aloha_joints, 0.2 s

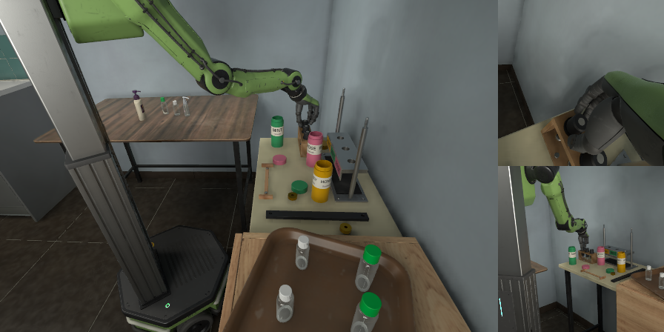R joints 31 -1 53 -48 -1, 654 -143 870, 0 0 -100, 100 3 0, 33, tips 15 23 124, 23 71 126, 6 71 125, -10 40 66. Torso joints 855. Base. Camera -9 -865 1292, 40 74 -55, 86 -50 -6
[0.543, -0.016, 0.929, -0.829, -0.023, 0.35, 0.015, 0.023, 0.124, 0.023, 0.071, 0.126, 0.006, 0.071, 0.125, -0.010, 0.040, 0.066, 0.855, 0.000, 0.000, 0.000]

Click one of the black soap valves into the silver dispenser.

[0.543, -0.016, 0.930, -0.830, -0.023, 0.24, 0.015, 0.028, 0.124, 0.023, 0.065, 0.125, 0.006, 0.067, 0.125, -0.010, 0.040, 0.067, 0.855, 0.000, 0.000, 0.000]
